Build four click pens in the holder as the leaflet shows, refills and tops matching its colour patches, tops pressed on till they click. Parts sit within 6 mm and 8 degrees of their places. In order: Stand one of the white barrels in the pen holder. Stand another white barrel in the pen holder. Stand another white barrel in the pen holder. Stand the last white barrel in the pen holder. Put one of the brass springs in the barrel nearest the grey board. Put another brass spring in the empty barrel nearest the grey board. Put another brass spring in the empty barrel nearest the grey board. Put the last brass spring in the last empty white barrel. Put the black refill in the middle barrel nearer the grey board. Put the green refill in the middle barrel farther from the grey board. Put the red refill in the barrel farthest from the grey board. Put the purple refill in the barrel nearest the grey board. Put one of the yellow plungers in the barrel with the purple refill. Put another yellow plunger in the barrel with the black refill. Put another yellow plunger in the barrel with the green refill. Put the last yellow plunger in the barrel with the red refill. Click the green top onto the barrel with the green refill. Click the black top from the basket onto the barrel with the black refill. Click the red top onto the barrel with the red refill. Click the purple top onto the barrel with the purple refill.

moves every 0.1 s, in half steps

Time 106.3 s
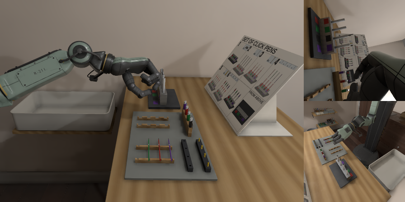C527 R504576413564570468571463561004t522540629i524573630m508552590r487548580e374566371

R502514430526516517500
R500514430526516517500
R500514430526516519500
R502512430526516519500
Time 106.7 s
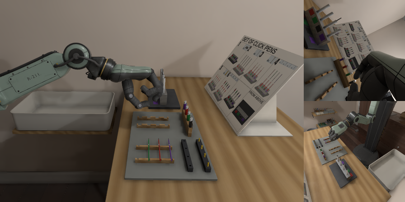C527 R504580398550584477582463544004t522540629i524573630m508552590r487548580e373566368

R502514430526518517500
R502514430526518517500
R501514428526516517500
R501514428526516517500
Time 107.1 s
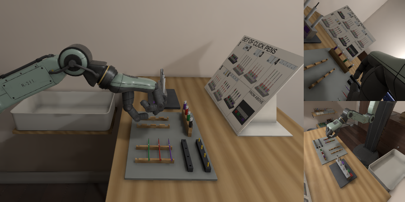C527 R503584383536593491591467526004t522540629i524573630m508552590r487548580e375566365

R501516428526516519500
R503518428526516519500
R502522432524516517500
R500526444519512513500
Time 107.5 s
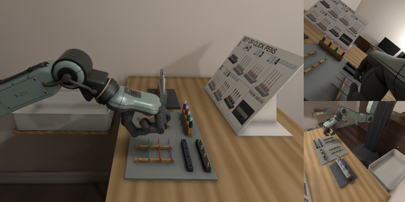C527 R503588368523597507597476508004t522540629i524573630m508552590r487548580e379565362

R500528461514510510500
R501516480507506506500
R500504494
hold
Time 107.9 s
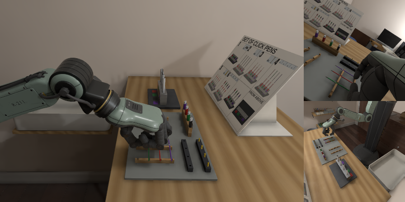C527 R503592363518597513598481503004t522540629i524573630m508552590r487548580e380565360

hold
R499516502
R499534502
R499536502
